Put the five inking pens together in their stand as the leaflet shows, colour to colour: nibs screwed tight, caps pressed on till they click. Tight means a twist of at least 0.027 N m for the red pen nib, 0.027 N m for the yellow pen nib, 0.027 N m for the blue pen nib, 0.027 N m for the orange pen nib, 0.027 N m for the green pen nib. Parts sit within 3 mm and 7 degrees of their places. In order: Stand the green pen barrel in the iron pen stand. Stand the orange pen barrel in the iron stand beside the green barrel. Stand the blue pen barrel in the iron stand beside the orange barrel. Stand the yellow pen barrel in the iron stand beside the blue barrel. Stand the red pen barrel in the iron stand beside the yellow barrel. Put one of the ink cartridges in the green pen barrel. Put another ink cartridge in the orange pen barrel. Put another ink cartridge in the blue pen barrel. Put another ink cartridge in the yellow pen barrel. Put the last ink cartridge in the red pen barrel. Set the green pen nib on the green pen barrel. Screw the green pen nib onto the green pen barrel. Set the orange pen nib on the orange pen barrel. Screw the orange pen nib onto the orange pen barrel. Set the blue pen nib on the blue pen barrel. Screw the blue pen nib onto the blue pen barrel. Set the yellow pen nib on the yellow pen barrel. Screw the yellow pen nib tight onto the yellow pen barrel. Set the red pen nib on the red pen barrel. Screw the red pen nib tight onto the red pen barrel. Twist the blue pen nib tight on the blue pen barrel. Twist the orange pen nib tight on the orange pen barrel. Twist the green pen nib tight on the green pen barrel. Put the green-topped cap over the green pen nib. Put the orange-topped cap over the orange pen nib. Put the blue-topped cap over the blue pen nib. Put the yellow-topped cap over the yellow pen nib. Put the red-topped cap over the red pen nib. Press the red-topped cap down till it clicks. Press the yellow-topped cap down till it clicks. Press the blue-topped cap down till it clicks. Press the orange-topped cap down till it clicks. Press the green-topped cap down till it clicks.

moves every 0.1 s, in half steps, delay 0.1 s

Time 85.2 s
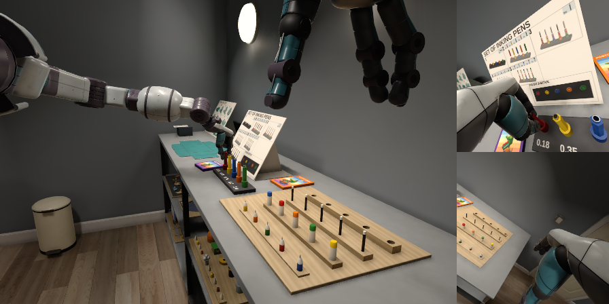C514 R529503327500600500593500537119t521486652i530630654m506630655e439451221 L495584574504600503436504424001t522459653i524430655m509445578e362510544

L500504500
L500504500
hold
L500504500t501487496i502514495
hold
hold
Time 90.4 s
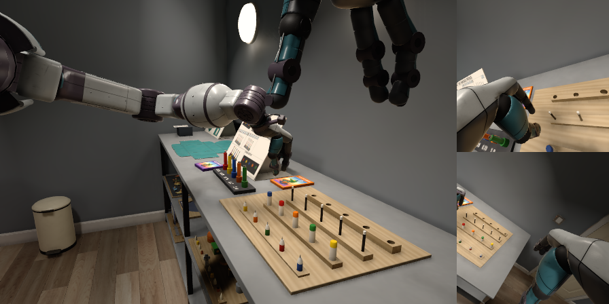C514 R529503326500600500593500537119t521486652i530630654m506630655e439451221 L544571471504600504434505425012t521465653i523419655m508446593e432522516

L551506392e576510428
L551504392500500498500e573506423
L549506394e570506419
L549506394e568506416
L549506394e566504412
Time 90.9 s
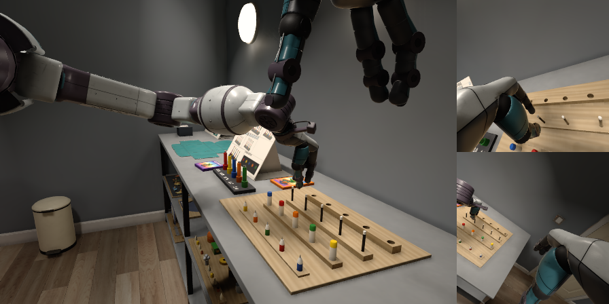C514 R529503326500600500593500537119t521486652i530630654m506630655e439451221 L556573444504600504434506425012t521465653i523419655m508446593e450524496

L551508394e563504408
L551506394502502498500e557500405
L551508394e554500400
L549510394e550498398
L545512403e541500403
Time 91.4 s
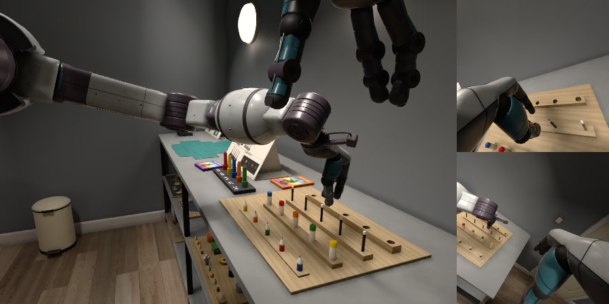C514 R529503326500600500593500537119t521486652i530630654m506630655e439451221 L569574418504600505433506426012t521465653i523419655m508446593e465524471

L537514418e532500415
L528514439e521498436
L517516462e515492462
L511510479e509486481
L505510493e505486495
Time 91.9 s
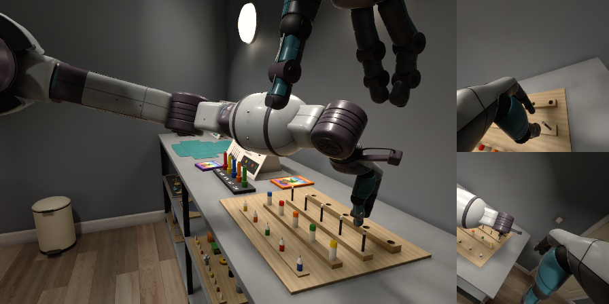C514 R529503326500600500593500537119t521486652i530630654m506630655e439451221 L576578401504600506434507426012t521465653i523419655m508446593e471523457

Le504488501
L500504500
hold
hold
hold
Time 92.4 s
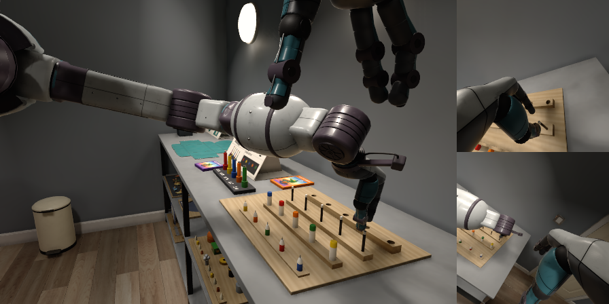C514 R529503326500600500593500537119t521486652i530630654m506630655e439451221 L577579400504600506433507426012t521465653i523419655m508446593e471521456

hold
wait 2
L500514502
L502526502
L502534502
L502528500
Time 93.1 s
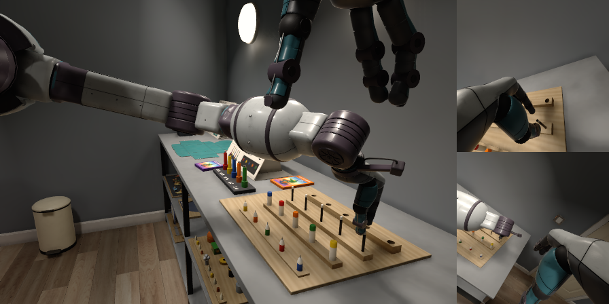C514 R528503327500600500593500537119t521486652i530630654m506630655e439451221 L577583400504600505433507426012t521465653i523419655m508446593e471523456

L500526500
L498520500
hold
L500502500
hold
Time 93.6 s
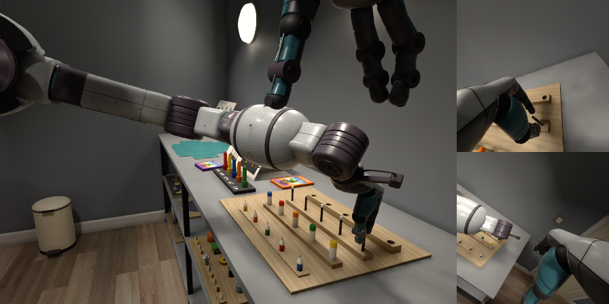C514 R528503327500600500593500537119t521486652i530630654m506630655e439451221 L577587400504600505433507426012t521465653i523419655m508446593e470526455

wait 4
Lt500497500i500503500
Lt500496500i500504500
Lt500496500i500504500
Lt500496500i501505500
Lt500497500i501505500
Lt500497500i501505500
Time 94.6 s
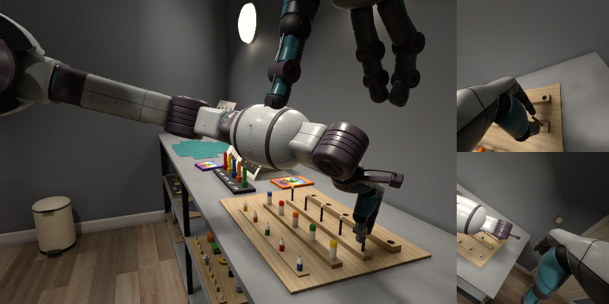C514 R529503326500600500593500537119t521486652i530630654m506630655e439451221 L577587400504600505433507426004t522460653i524425655m508446593e470525455

Lt499497500i500505500
Lt499496500i500505500
Lt500496500i500505500
Lt500496500i500505500
Lt500499499i500502499
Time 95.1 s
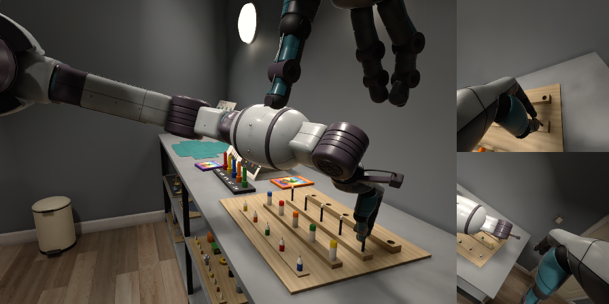C514 R529503326500600500593500537119t521486652i530630654m506630655e439451221 L577587400504600505433507426000t521455653i524431656m508446593e470525455

Lt501496499i501505498m500500498
Lt501492497i501508496m501501496
hold
Lt501492498i501507498m500500496
Lm500500496
